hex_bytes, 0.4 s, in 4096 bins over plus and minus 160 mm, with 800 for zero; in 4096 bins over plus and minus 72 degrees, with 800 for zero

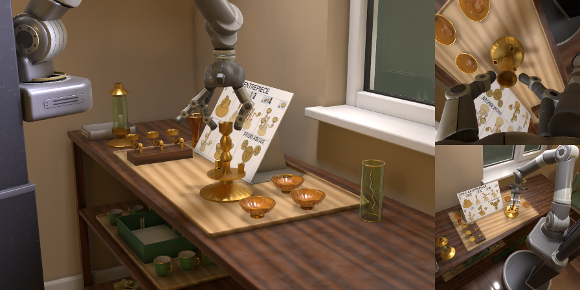R 16 378 1671, 0 100 0, -98 0 19, 47, tips 0 -36 176, 30 125 157, 0 34 178, -30 125 157. Base. Camera 1374, 0 26 97, 100 1 0

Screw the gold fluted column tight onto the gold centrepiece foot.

7F88058008008017F4CB68008857FF80080080080078880E800800800800800800
